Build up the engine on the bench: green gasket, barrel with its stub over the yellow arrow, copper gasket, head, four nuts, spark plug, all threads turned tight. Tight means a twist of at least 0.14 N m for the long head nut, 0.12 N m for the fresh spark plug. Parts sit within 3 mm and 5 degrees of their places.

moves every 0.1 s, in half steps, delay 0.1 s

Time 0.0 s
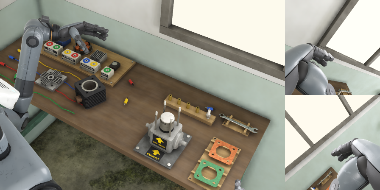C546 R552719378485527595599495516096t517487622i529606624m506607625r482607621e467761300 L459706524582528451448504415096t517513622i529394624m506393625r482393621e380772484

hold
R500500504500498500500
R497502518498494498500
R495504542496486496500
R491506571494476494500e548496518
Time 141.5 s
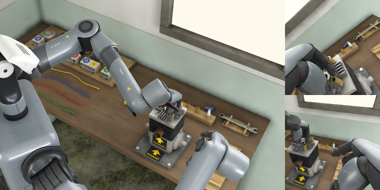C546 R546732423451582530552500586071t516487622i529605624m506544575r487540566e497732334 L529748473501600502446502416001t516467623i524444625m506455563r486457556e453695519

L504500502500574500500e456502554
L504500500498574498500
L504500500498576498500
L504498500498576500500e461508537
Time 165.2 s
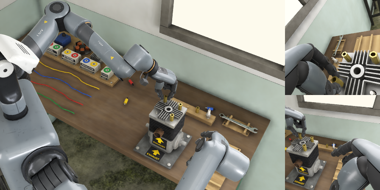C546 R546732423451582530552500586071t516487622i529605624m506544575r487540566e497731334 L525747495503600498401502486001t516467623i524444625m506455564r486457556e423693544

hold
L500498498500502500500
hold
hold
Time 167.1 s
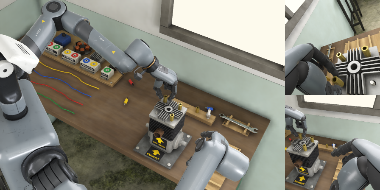C546 R546732423451582530552500586071t516487622i529605624m506544575r487540566e497731334 L525747496503600497400503505010t517473624i525437625m506456566r487458558e421694545

Lt500499500i500499500m500500506r500501505
L496500504502500502500m500500504r500501505
L489500511504500504500r500501504
L481500508506500504500m500500502
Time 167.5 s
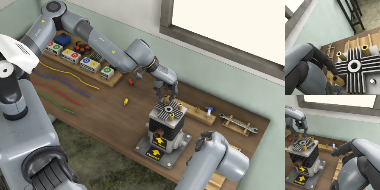C546 R546732423451582530552500586071t516487622i529605624m506544575r487540566e497731334 L524748496502600498400502505011t517473624i525434625m506457574r487459565e421694545

L474500496
L471500488i500502499
L469500488500500502500i499506498
L472500496i499511498
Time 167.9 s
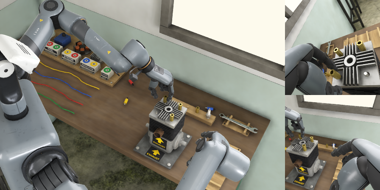C546 R546733423451582530552500586071t516487622i529605624m506544575r487540566e497731334 L520748495501600500400501505016t517473624i526425626m506457575r487460566e418693546

L483500507i499515497
L500500520i499513497
L514502527
L528504524i500500501e510494495
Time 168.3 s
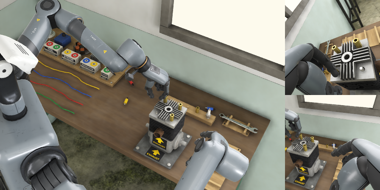C546 R545732423451582530552500586071t516487622i529605624m506544575r487540566e497731334 L517747496501600500400501506007t517473624i525442622m506457575r487460566e416693546

L535506515i500494503e521500492
L530504504i501490504e523504492
L517504489i501487504e516502495
R500500496 L500500480i501491502e506498498
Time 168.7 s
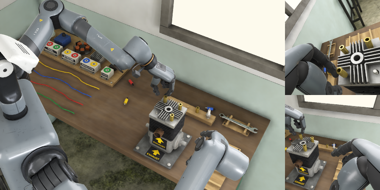C546 R546732424451582529552500586071t516487622i529605624m506544575r487540566e497732334 L523748500500600500400500505008t517473624i525439624m506457575r487460566e419693545

R498498496 L480500477
L471500482i500499499
R498498502 L467500491i500505499
L474500500i499508498
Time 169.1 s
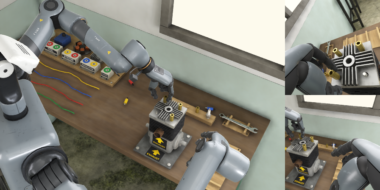C546 R546732423451582530552500586071t516487622i529605624m506544575r487540566e497732334 L520748495500600500400500505015t517473624i526425626m506457575r487460566e419692545

L485500509i499511498
R498500504 L500500520i499510498
L514502527i499506499
L526502530
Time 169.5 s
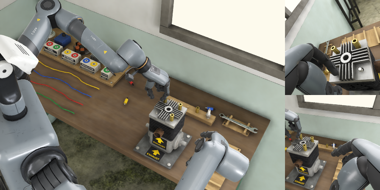C546 R545732423451582530552500586071t516487622i529605624m506544575r487540566e497732334 L517747495500600500400500506008t517473624i525439623m506457575r487460566e416692546

L534504525
R504502502 L533506509i501490503
L519506490i501488504
L498502480i501491502
